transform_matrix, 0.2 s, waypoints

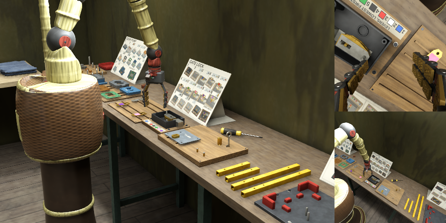R 496 119 88, 0 -1 -100, -81 59 -1, 93. Base. Camera -19 -1983 801, 25 91 -33, 96 -27 -1
matrix: -0.588 -0.809 0.003 0.496 -0.809 0.588 -0.006 0.119 0.003 -0.005 -1.000 0.088; gripper: 0.093
base: 0.000 0.000 0.000

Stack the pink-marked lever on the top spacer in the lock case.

matrix: -0.259 -0.966 -0.004 0.465 -0.966 0.259 0.004 0.155 -0.003 0.005 -1.000 0.088
